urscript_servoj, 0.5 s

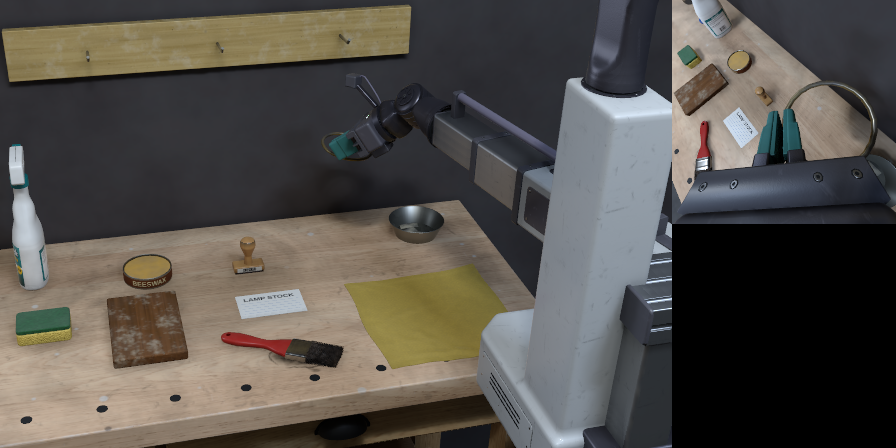R joints -13 111 111 42 -55 122, 738 259 262, 45 66 -60, 83 -56 0, 4. Torso joints 782. Base. Camera -934 716 1075, 84 -23 -49, -25 -97 2
servoj([-0.2222, 0.111, 0.111, 0.7412, -0.9513, 2.1380])
rq_move(243)
set_torso([0.782])
set_base([0.000, 0.000, 0.0000])

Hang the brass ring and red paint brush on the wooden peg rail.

rq_move(255)
set_torso([0.839])
